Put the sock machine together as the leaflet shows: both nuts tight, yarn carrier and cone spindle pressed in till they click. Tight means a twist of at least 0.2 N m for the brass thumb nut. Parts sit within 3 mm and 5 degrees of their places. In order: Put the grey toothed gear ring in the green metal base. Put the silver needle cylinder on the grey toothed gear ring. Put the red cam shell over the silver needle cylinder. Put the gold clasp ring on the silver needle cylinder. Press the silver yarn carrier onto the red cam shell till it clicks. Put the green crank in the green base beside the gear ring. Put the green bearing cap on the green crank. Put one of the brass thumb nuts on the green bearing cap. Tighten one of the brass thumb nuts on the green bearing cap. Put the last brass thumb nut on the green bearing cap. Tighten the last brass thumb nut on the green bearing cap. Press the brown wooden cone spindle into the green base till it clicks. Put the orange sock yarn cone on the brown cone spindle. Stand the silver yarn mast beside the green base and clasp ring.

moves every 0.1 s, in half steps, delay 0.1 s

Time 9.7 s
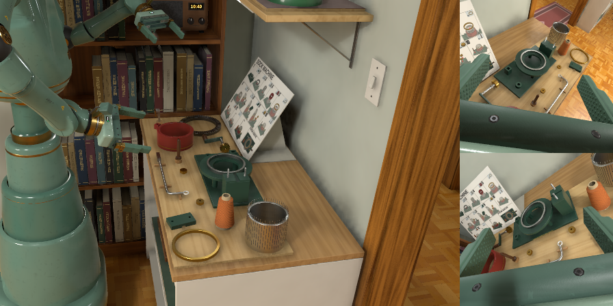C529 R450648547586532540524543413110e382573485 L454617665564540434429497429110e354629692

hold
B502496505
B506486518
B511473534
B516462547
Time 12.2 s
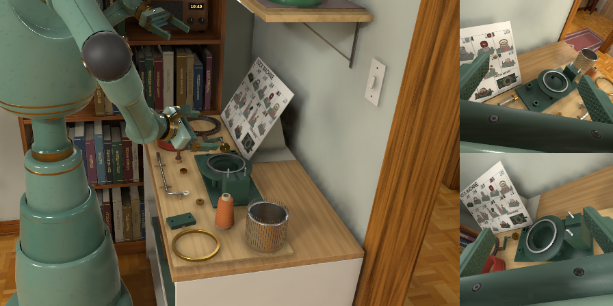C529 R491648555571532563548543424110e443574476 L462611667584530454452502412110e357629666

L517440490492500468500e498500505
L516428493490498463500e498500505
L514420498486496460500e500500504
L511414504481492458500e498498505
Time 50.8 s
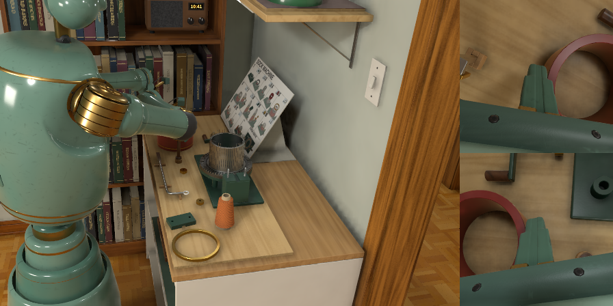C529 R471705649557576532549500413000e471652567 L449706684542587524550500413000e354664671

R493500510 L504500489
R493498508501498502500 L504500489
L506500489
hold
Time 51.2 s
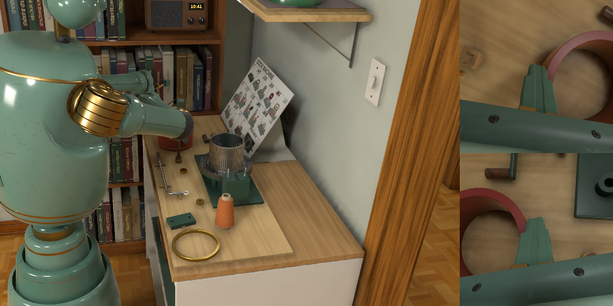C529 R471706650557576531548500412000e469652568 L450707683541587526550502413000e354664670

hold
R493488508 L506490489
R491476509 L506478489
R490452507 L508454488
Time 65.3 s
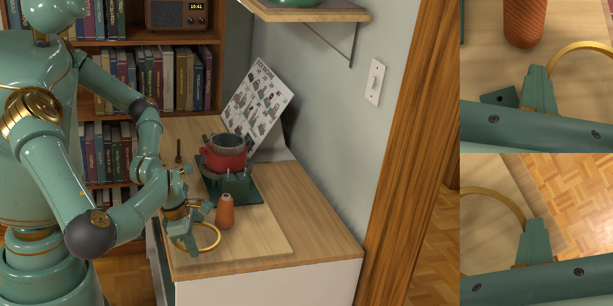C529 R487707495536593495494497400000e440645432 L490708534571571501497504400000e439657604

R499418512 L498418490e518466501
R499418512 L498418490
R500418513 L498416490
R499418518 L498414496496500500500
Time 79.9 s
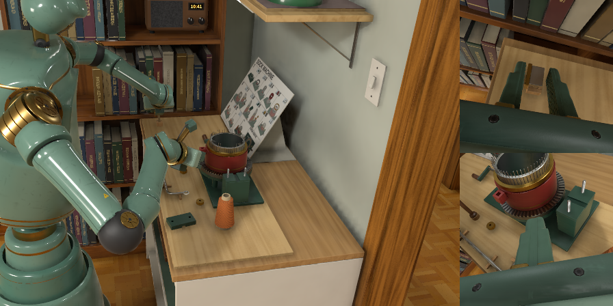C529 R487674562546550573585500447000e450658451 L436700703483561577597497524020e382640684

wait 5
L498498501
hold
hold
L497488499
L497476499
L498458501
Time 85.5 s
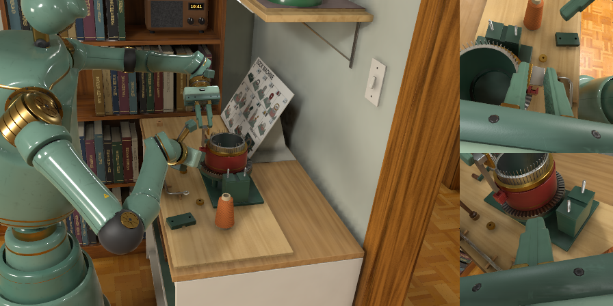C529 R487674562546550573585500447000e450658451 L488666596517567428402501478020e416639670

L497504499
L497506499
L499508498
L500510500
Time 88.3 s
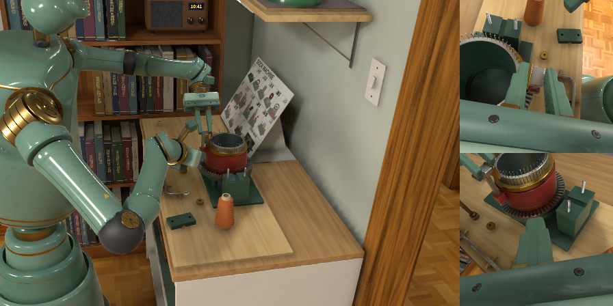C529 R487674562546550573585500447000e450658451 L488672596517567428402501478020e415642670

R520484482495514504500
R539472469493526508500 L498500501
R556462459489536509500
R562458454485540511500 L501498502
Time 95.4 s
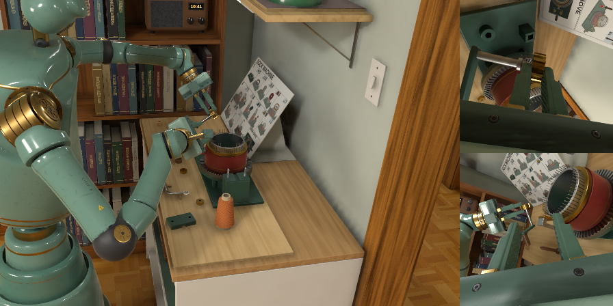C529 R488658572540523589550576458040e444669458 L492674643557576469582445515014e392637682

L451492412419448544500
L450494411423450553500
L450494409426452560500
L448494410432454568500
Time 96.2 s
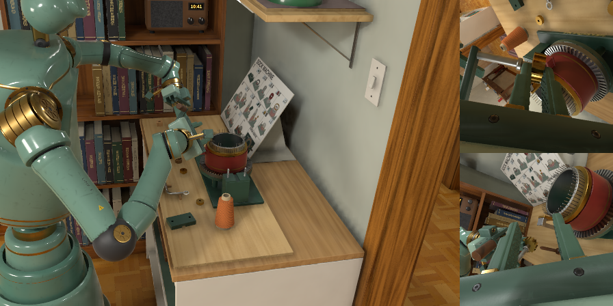C529 R488658572540524589550575458040e444669458 L470673604531564430529564572014e392638682

L464500411461462588500e546508481
L479502415465460591500
L490504425468460589500
L497506444476468573500
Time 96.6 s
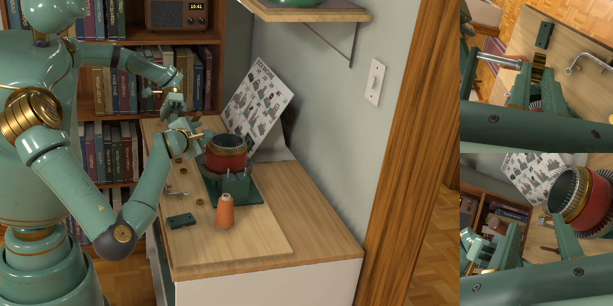C529 R488658572540523589550575458040e444670458 L464673585512558420458576549014e402639678

L499502465486478546500
L499500483493488523500
hold
L500498500
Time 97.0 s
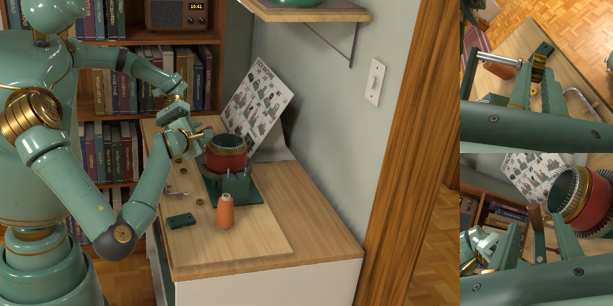C529 R488658572540524589550575458040e444670458 L464674579507554416430563534014e408641675

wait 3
R498498501
R496498502
hold
hold
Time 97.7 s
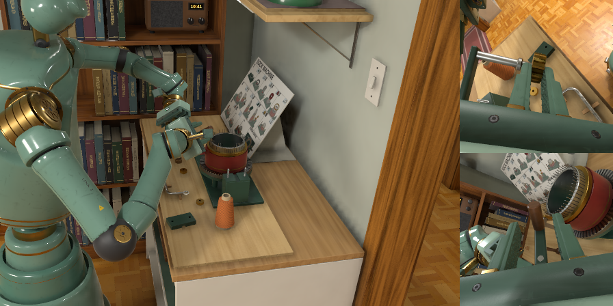C529 R487658572540524589550575458040e444670458 L464674579507554416430563534013e408641675

hold
R501502506504498500500
R507504515507496501500
R511506524509496500500
R512506532511496499500
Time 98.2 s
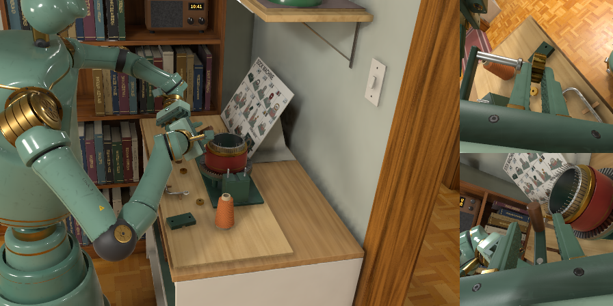C529 R488658573538521590550577461040e445670459 L464674579507554416430563534013e408641675

R510506533506496499500
R509506529
R507504521
R503502512
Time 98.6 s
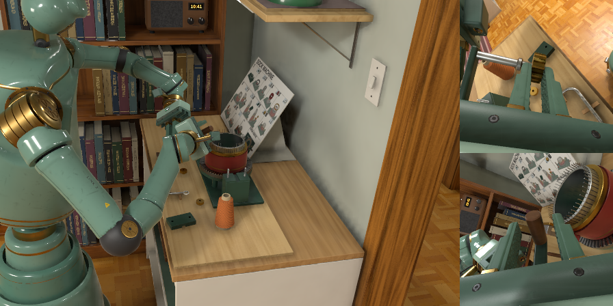C529 R491660580536517592552578466040e447671465 L464674579507554416430563534013e408641675

R500500504
hold
hold
R500498500500500500460
hold
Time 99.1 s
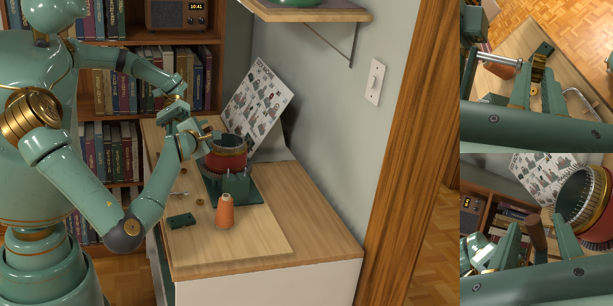C529 R492660582536517592552578465040e447671467 L464674579507554416430563534013e408641675

hold
R497500499
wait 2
L500498500499500498521
hold
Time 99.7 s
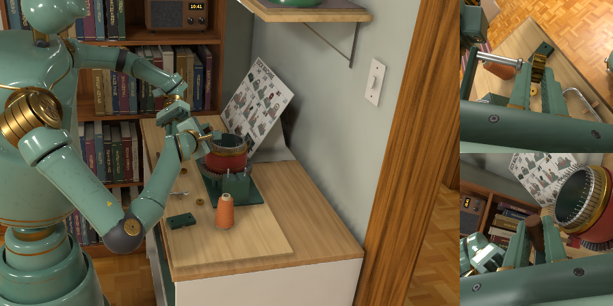C529 R492660582536517592551578465017e447671467 L464674579507554416430562534013e408641675

L497500499
L497500499
R500496500501500502500 L497498503
R501498497501502502500 L498494510
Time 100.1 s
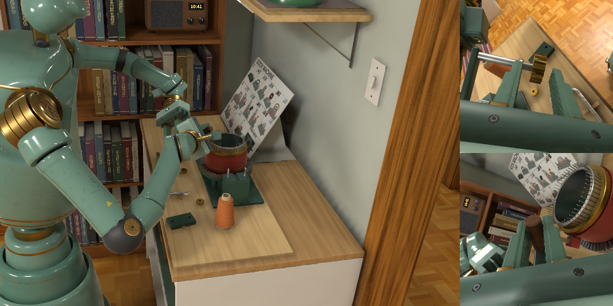C529 R491661582536517592552578465017e447672467 L464674578507553416430563534034e408641675

R508502488500506509500 L499488516
R516508473497512517500 L497484523500502496500
R533514447492522530500e490504487 L498478534502514475500
R546522428486532542500 L501476537504528450500
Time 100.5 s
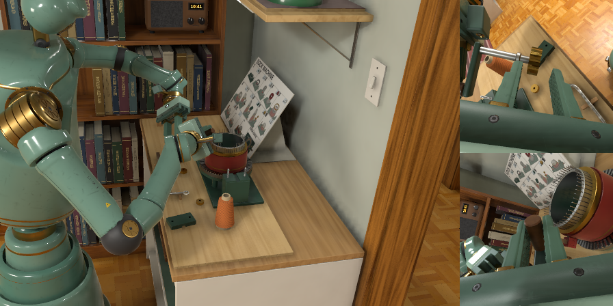C529 R494662579539520590545581462017e446672466 L464672582507553416431564534034e406640677

R553526419485538549500 L509480524506532427500
R556522415484540551500 L519486509509532414500
R559516414483540554500 L524490500514530410500
R562508419483542554500 L524490495518528408500e488514499
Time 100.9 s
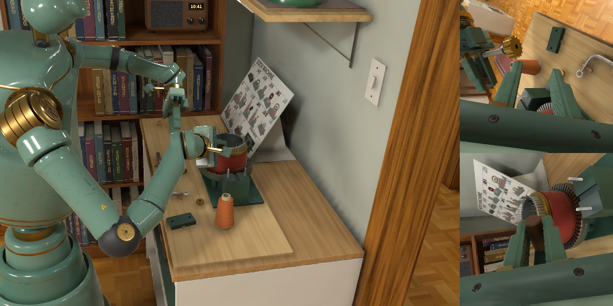C529 R505667562550544575503585447017e447669461 L466668588515552416481585549034e401641678

R559506436484542551500 L523490498521526411500
R550512455484540551500 L522490499526526413500
R533536481483540554500 L523490498533526414500
R517560503484540551500 L523490498539524416500
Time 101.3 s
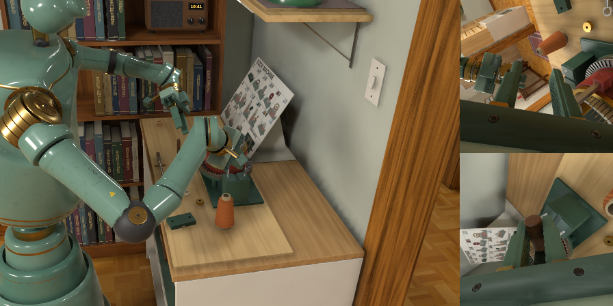C529 R518670548546572552454570445017e456658463 L472666587531549419548566558034e399645678

R504578518484540551500 L524490500543524417500
R494586525484540551500 L522490501548526421500
R490586526485538549500 L522490499552526426500
R490580526488534545500 L522490499555526429500
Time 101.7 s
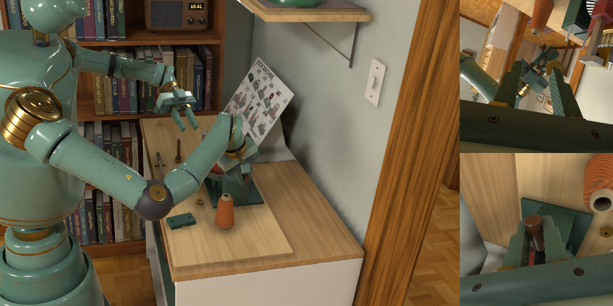C529 R520687551526592530417537459017e463654478 L477664587547550427583503556034e399647676

R491560519492526535500 L520490500559526431500
R495536513496516520500 L521492502562526434500
R496516506500508509500 L520494500568528438500
L520496500571530443500
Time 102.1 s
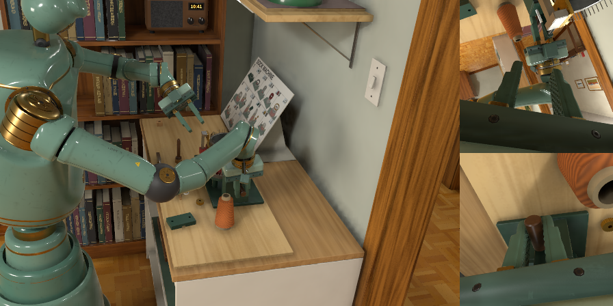C529 R518701555505598520403510476017e465653492 L482663587560552439576440524034e403648675

R500496500500500500500 L519498502573530449500
L516500501575532453500
L514502502578534458500
L512506503579534462500
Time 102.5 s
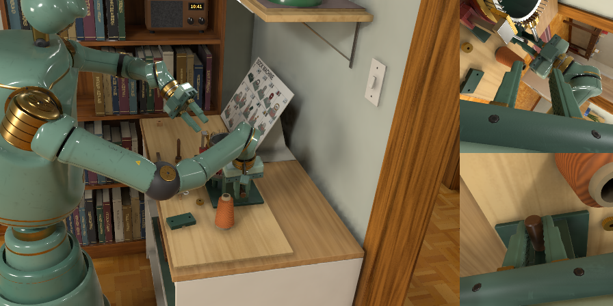C529 R518702555504598519403509477017e465653493 L487662587569556453544417465034e410645672

L511510504582538467500
L505514502583542471500
L503514503584548473500
R497498499 L503512501581552474500
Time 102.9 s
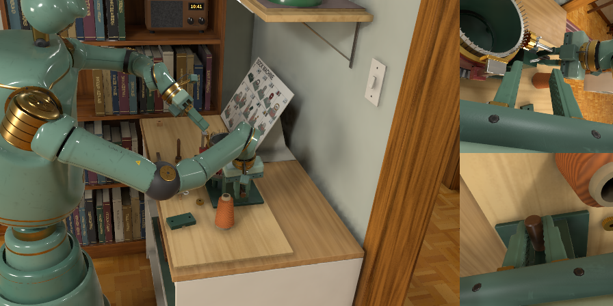C529 R519702555504598519403509477017e465653493 L490665588572562469505451413034e417639669

L501508502564544482500
L501504502543530489500
L500502500522514495500
hold
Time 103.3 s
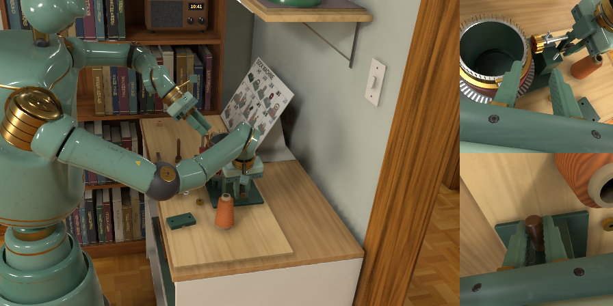C529 R518702555504598519403509477017e465653493 L490666589573565477471499404034e421634668

hold
L498498501
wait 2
R500496500
R500494500
hold
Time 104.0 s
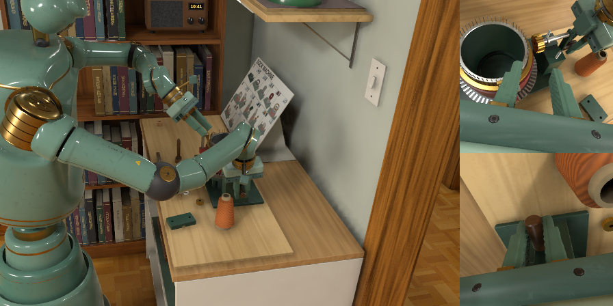C529 R518702555504598519403509477017e465653493 L490667589573565478470501405034e421634668

hold
hold
R498500501502500499500
R498506501
R496510502503502497500
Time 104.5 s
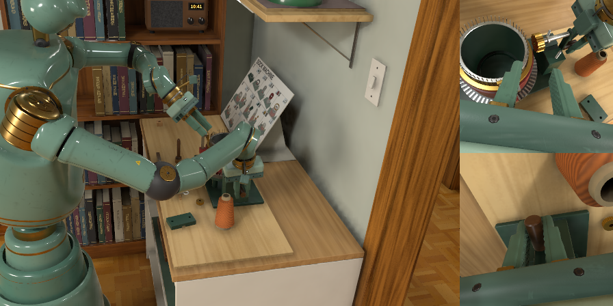C529 R518702555505598519403509477017e465653493 L490667589573565478470501405034e421634668

R495514502
R497516503
R498514505
R497510503
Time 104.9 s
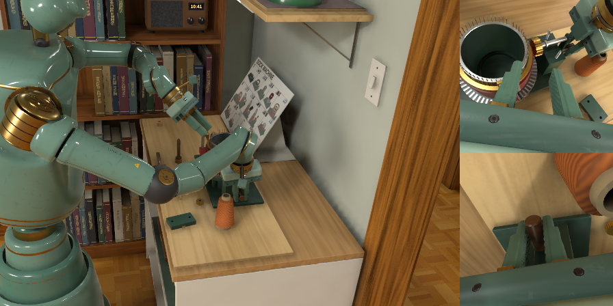C529 R518705556506598520403511478017e464655493 L490667589573565478470501405034e421634668

R496504502
R498500501
hold
hold
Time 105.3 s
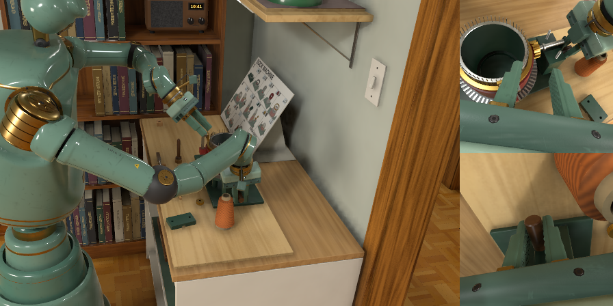C529 R518707556506598520403511478017e464656494 L490667589573565478470501405034e421634668

hold
R498498501
R499500503499502498500
R499504503
R498506501
R498508501
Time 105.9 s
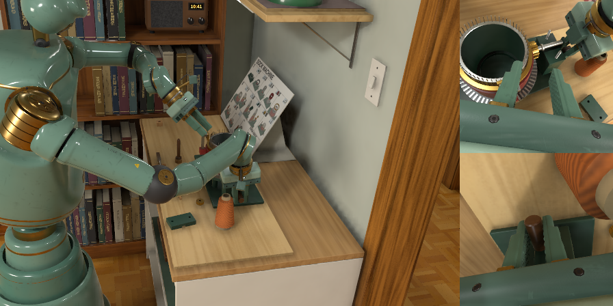C529 R518708557507598519403511479017e464656494 L490667589573565478470501405034e421634668

R498508501
R498508501
R498508501
R498506501
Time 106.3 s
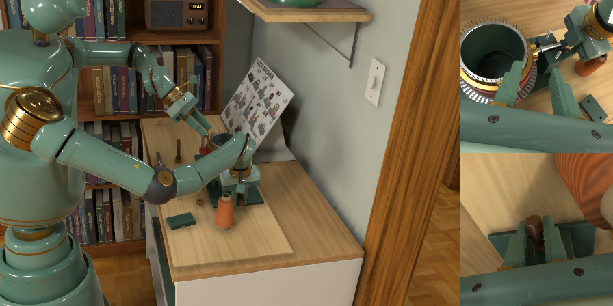C529 R518710557507598520403511479017e463657494 L490667589573565478470501405034e421634668

R498502501
hold
hold
R498498501500500500515 L503494512500498500500
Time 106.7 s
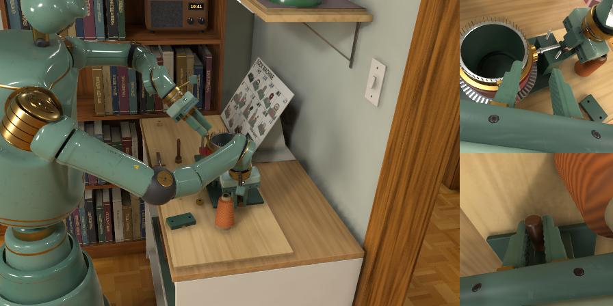C529 R518711557507598520403511479017e463657495 L490667589573565478470501405034e421634668

R500496500500500500513 L508490527500492500500
L514484544500486500500
R499496498 L518482553500484500500
R498490496 L514484546500486500500
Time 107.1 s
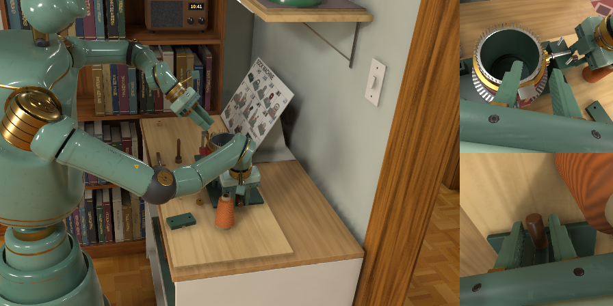C529 R518711557507598520403511479030e463657495 L493664596574565483477501403034e420632670

R498480495 L509488533500490500500
R497460493 L506492517
R497444488
R500434485499498498500
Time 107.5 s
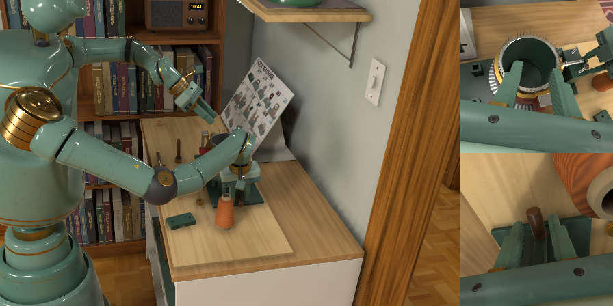C529 R517704556507598520403512479030e464656493 L495662602575565487483501402034e417630672

R509432481498494495500
R530444473492478486500
R544458467485462476500
R516468464480454470500
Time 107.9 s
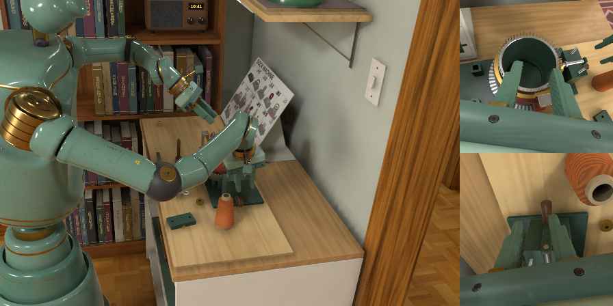C529 R522691551513598517407518467030e466650488 L495662602575565487483501402034e417630672

R474468463481452467500
R441470463481452467500e483520429 L497498499
R425472466481452467534
R419478471479452468500
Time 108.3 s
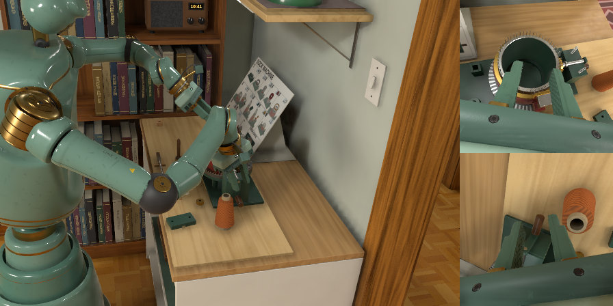C529 R515684543533594510433531433030e465651477 L495662602575565487482501402034e417630672

R415486473480452470500
R413502478480450470500
R416518484479450468500
R420534488479452468500
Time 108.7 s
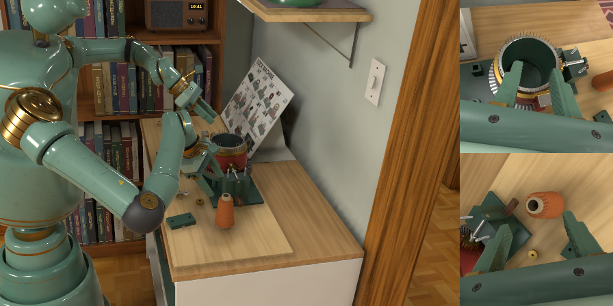C529 R499682538550586511466532411064e459654463 L495662602575565487483501402034e417630672

R422546492480452470500
R421552496481452469500
R424556497481452469500
R428554500482456471500
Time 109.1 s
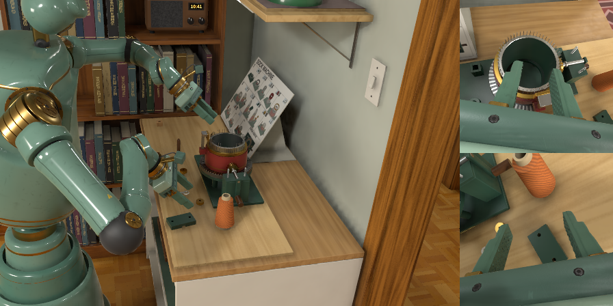C529 R479693536565572522513518402064e450661454 L495662602575565487483501402034e417630672

R435548501486460474500
R452536500488470479500
R469524499492480486500
R485512500498490495500
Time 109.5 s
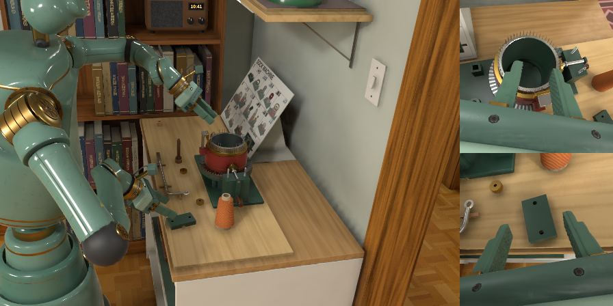C529 R467703536571563532540502408064e442664448 L495662602575565487483501402034e417630672

hold
hold
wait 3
R502500499
hold
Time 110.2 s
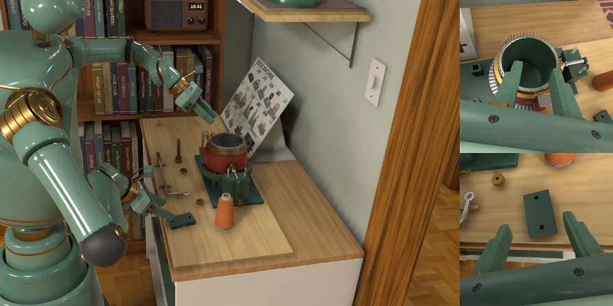C529 R466704536570562534543501410064e441664447 L495662602575565487483501402034e417630672

hold
hold
R501506502
R505516502498500501500
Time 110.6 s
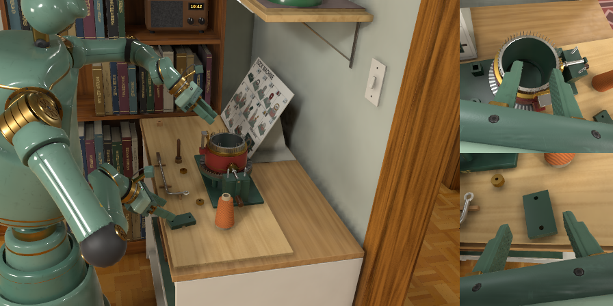C529 R466704536570562534543501409064e442664447 L495662602575565487483501402034e417630672

R511528504496498502500
R513536505
R513536505
R511530504
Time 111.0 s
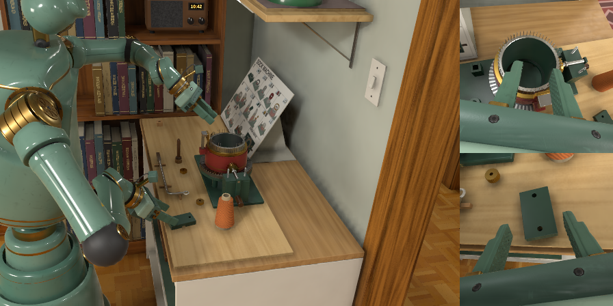C529 R468710537570563533543500410064e442664448 L495662602575565487483501402034e417630672

R508520503
R503512503
R501506502
hold
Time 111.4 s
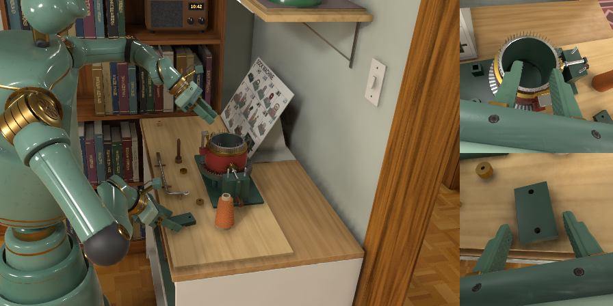C529 R470715538570563533543500410064e442665450 L495662602575565487483501402034e417630672

hold
R500498500498500501460
R500498500498500501460
R500500500500500500460
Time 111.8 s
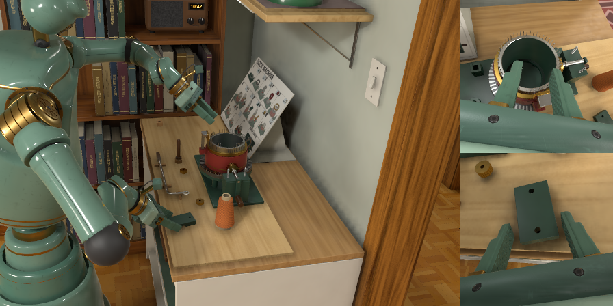C529 R471715538569564533543499410046e442665450 L495662602575565487483501402034e417630672

R500500500500500500490
R499500498500500500490
R499500498500500500490
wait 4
R500492500
R500480500
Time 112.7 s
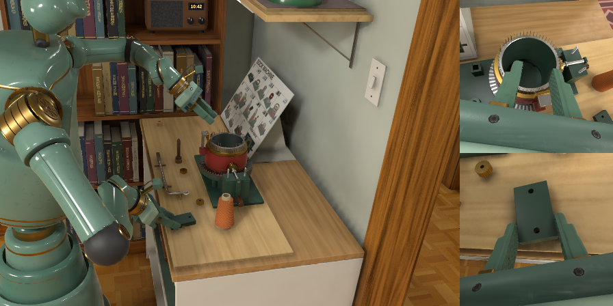C529 R471715538569564533543499410045e442665450 L495662602575565487483501402034e417630672

R502458504
R505440506
R521430517499504498500e526488519
R536428530499508498500
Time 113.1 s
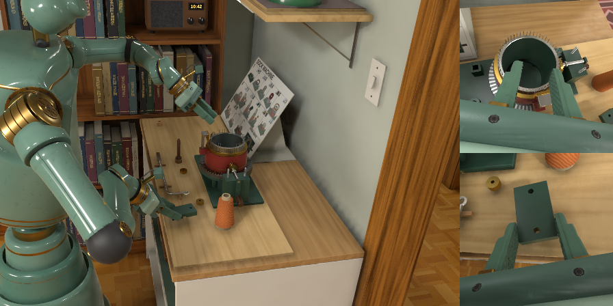C529 R472705539569564532543499410045e444664449 L495662602575565487483501402034e417630672

R550430541502508499500
R556432545502508499500
R558434546501508497500
R557438549501508497500
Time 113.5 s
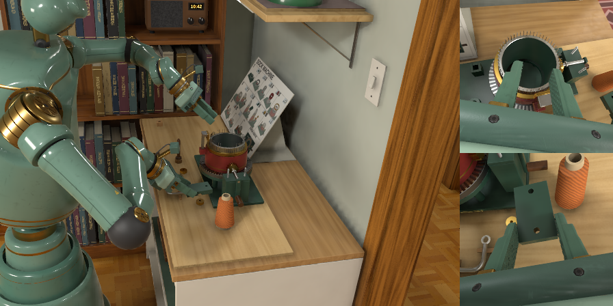C529 R481692546571565528538499407045e452662459 L495662602575565487483501402034e417630672

R557438549501508497500
R559438548501510497500
R562444549499510498500
R561456551499508498500
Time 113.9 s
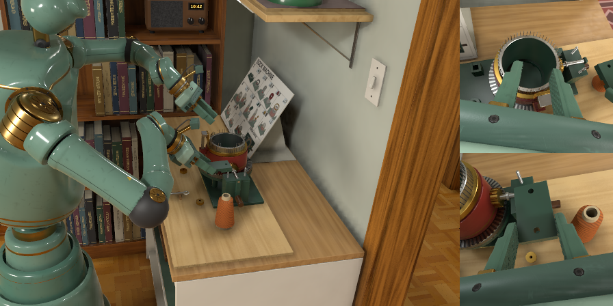C529 R496678558573564523530499405045e460658474 L495662602575565487483501402034e417630672

R557488547502508499500
R546520538502508499500
R530530523501506497500
R515524513501504497500
